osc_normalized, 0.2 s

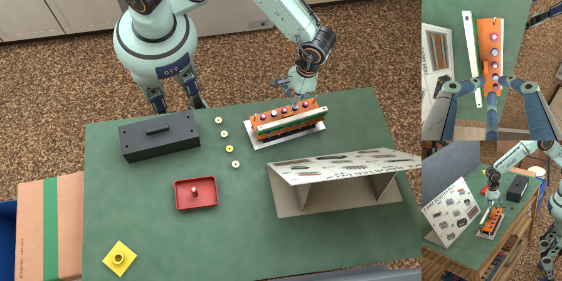R 508 242 176, -1 -3 -100, -70 71 -1, 27, tips 0 -22 147, 18 11 147, -19 11 147. Base. Camera 850 -241 1097, -35 18 -92, 51 86 -3

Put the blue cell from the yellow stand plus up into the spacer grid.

[0.136, 0.058, -0.017, -0.030, 0.031, 0.508, 0.59, 0.000, -0.024, 0.000, 0.017, 0.004, 0.000, -0.015, 0.006, 0.000, 0.000, 0.000, 0.000]
